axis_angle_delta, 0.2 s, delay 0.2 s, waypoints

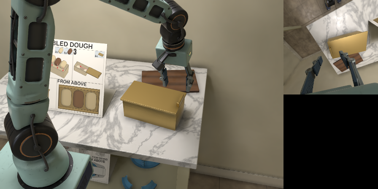R 405 -308 1106, 26 -6 -96, 18 98 -1, 70. Base. Camera -364 -389 1684, 75 20 -63, 23 -97 -3

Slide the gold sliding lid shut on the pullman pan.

done
